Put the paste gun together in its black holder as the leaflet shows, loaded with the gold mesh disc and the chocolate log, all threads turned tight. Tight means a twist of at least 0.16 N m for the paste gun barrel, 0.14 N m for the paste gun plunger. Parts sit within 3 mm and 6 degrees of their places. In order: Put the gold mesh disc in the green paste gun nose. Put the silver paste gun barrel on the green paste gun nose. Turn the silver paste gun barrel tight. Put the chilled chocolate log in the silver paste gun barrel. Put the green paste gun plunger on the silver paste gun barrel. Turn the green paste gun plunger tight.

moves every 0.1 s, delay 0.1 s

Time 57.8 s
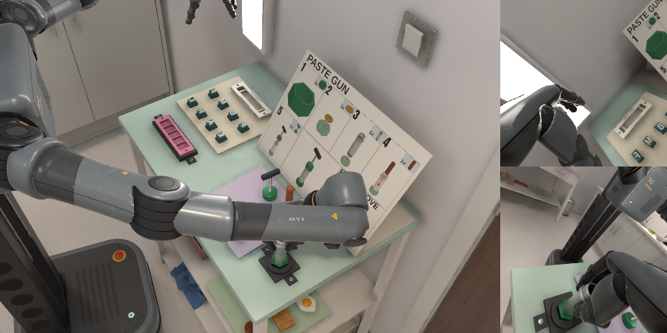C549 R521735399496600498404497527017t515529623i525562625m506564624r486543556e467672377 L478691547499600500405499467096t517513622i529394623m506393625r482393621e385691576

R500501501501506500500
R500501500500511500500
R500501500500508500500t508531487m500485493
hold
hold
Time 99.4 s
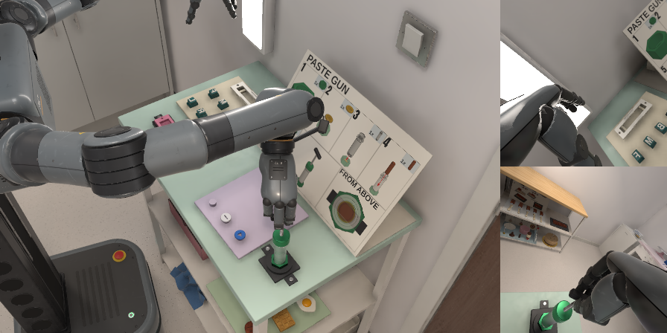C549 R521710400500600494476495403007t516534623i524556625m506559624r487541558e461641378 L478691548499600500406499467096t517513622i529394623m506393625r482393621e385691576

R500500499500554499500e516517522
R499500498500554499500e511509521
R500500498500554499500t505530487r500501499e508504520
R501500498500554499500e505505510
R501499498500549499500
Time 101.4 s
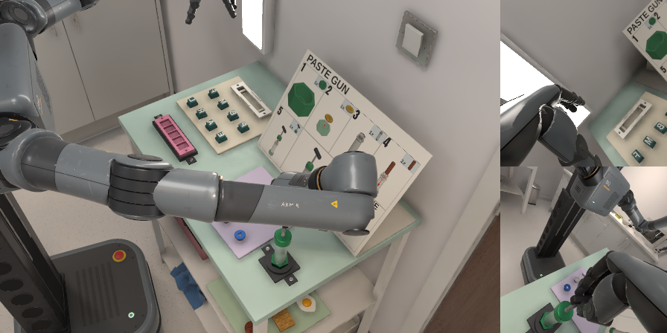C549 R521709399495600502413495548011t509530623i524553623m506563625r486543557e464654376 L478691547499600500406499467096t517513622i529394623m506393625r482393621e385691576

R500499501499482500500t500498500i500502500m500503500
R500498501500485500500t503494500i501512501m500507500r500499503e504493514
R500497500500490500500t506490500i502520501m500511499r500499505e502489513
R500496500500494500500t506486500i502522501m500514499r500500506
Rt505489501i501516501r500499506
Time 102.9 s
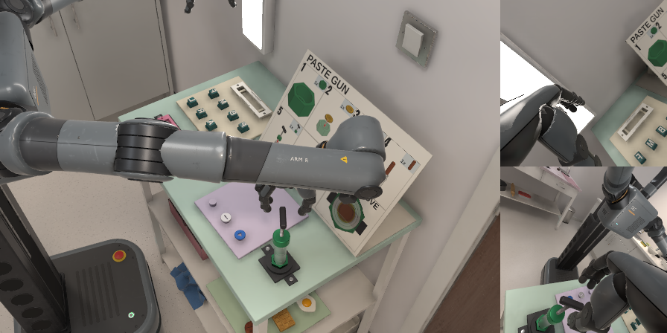C549 R521697400495600500402495522050t517513624i527580625m506581625r487541566e466639383 L478680547500600500405500467096t517513622i529394623m506393625r482393621e386680576

R500483500e500482500 L500483500e500482500
R500487500e501484500 L500486500e499484500
R500493500e501490500 Le497490500
hold
hold
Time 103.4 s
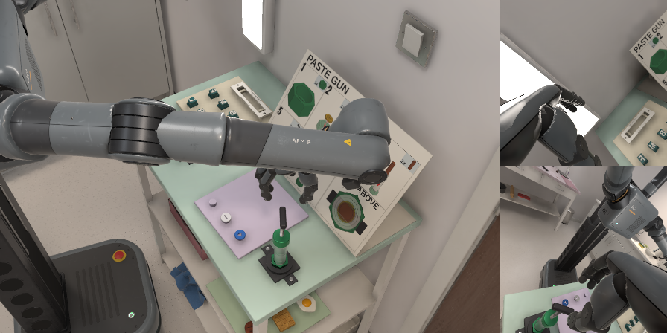C549 R521691400495600500403495522050t517513624i527580625m506581625r487541566e466633382 L478673547499600500405499467096t517513622i529394623m506393625r482393621e385673576

hold
hold
hold
hold
hold
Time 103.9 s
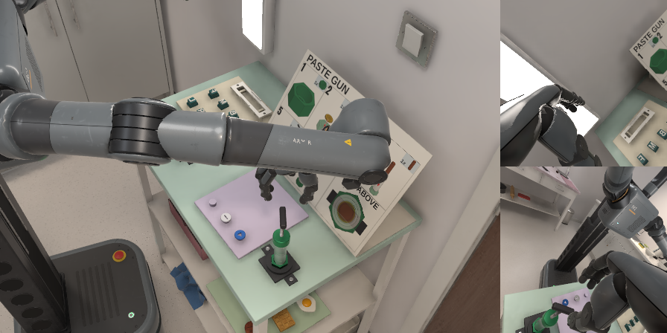C549 R521691400495600500403495522050t517513624i527580625m506581625r487541566e466633383 L478673547499600500406499467096t517513622i529394623m506393625r482393621e385673576

hold
hold
hold
hold
hold
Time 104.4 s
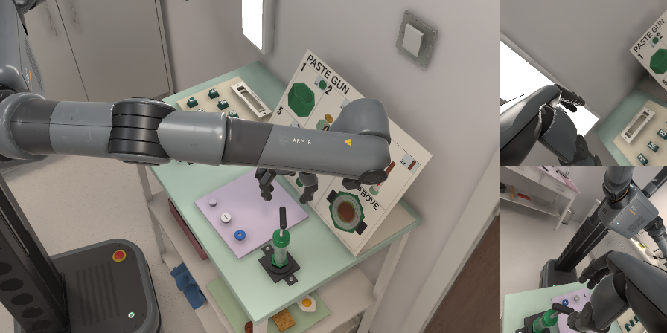C549 R521691400495600500403495522050t517513624i527580625m506581625r487541566e466633382 L478673548499600500406499467096t517513622i529394623m506393625r482393621e385673576

hold
hold
hold
hold
hold
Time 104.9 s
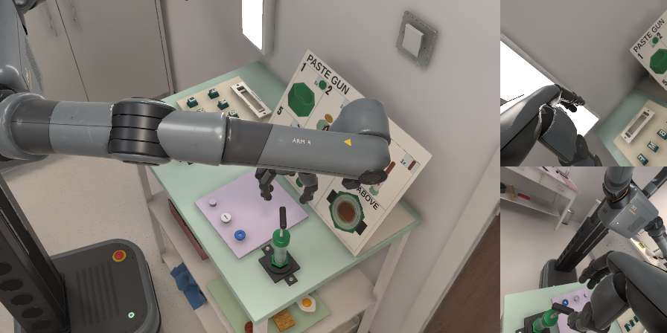C549 R521691400495600500403495522050t517513624i527580625m506581625r487541566e466633382 L478673547499600500406499467096t517513622i529394623m506393625r482393621e385673576

done
